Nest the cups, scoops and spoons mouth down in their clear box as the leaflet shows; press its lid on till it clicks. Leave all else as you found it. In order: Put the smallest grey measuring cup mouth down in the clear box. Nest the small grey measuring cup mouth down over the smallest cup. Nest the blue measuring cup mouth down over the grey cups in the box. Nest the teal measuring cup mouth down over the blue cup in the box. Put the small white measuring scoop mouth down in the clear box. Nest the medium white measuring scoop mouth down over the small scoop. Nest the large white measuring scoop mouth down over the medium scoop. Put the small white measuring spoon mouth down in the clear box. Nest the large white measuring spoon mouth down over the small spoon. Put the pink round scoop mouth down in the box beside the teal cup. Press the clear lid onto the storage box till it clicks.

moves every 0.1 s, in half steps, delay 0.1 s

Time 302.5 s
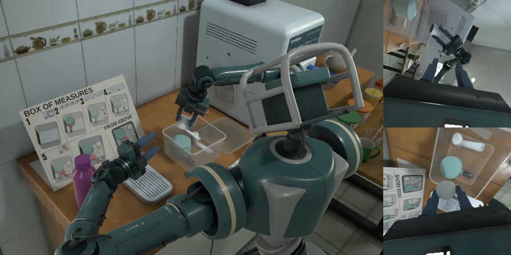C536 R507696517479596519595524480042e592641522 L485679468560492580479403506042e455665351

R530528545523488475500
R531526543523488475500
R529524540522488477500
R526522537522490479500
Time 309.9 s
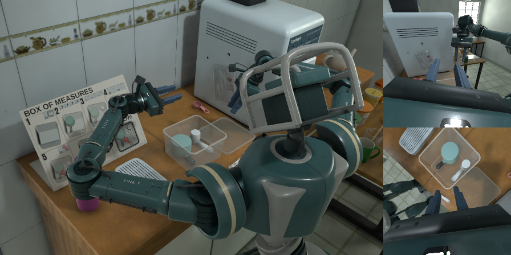C536 R550684526459591491478500598032e646650523 L501661514586500552550527418035e444666410

R526534486500462500500
R526560486500462500500
R526580486500464500500
R528590488500464500500e516528496
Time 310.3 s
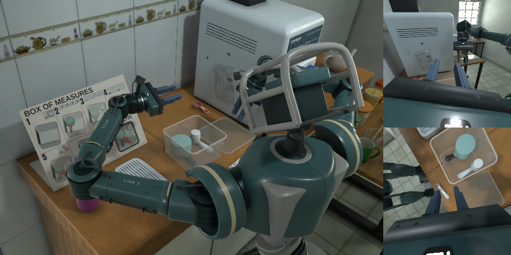C536 R555692523463591479451500587032e649655523 L501661514586500552550527418035e444666410

R528594488502462500500
R526590488502464500500
R524582487500468500500
R518562492500476500500
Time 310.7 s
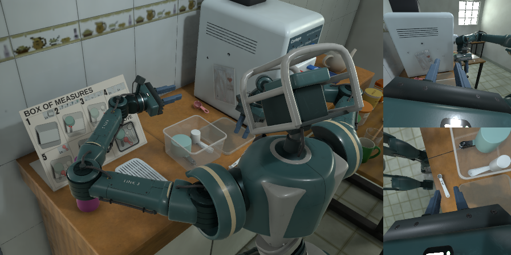C536 R562714519471591469427500568032e652664522 L501661514586500552550528418035e444667410

R511538497500486500500
R505518497500494500500
R502506499
hold
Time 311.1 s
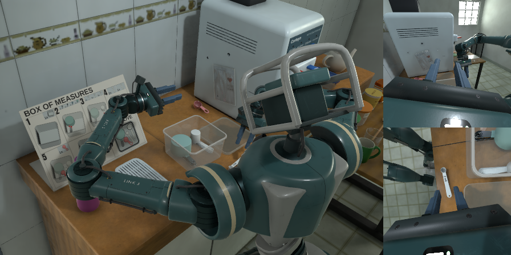C536 R564722518474590466421500561032e652666522 L501661514586500552550527418035e444667410

hold
R499510498
R496526493
R495544488
